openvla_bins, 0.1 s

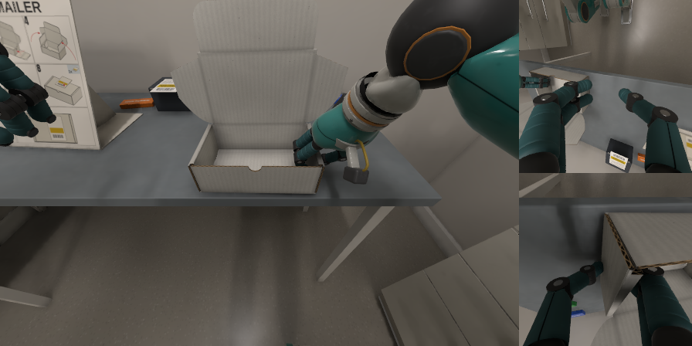R 104 -23 349, -16 35 92, -99 -4 -16, 4, tips 0 -10 143, 12 12 146, -12 10 146. L -244 -48 166, 35 61 71, -94 23 26, 37, tips 0 28 145, 12 -27 147, -12 -26 146. Base. Head 0 45. Camera 1019, 0 -71 -70

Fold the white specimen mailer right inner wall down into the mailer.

128 128 128 128 128 128 0 128 128 128 128 128 128 128 128 128 128 128 128 128 128 128 75 128 128 128 128 128 128 128 128 128 149 129 128 128 128
